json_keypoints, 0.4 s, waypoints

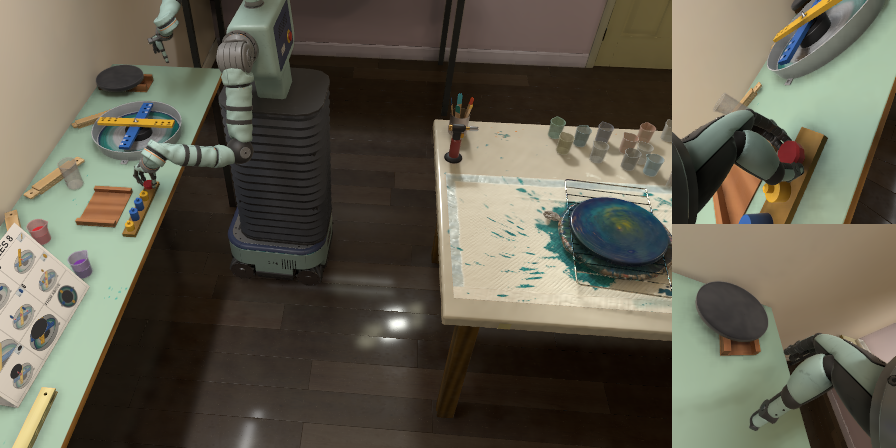R 475 -139 165, 0 1 -100, 71 -70 0, 81, tips 13 -10 103, 18 89 104, 3 90 105. L 320 489 41, 0 0 -100, -93 37 0, 28, tips 13 -18 104, 17 -59 105, 3 -59 105. Base. Camera -535 1916 1376, 10 -70 -71, -99 -14 0
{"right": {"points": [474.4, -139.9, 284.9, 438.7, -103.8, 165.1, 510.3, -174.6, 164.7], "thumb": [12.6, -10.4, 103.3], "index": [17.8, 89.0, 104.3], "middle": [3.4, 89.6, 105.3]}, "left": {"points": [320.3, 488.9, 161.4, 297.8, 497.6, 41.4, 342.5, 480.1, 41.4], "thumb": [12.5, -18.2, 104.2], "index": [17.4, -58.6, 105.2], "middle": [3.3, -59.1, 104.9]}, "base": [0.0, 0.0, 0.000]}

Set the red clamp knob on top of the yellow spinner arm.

{"right": {"points": [474.2, -139.9, 285.0, 438.6, -103.8, 165.2, 510.1, -174.5, 164.9]}, "left": {"points": [321.1, 485.0, 236.1, 306.2, 491.0, 116.1, 337.0, 479.5, 116.2], "thumb": [15.5, -44.3, 95.2], "index": [16.8, -40.8, 99.8], "middle": [3.6, -51.4, 102.6]}, "base": [0.0, 0.2, 0.000]}
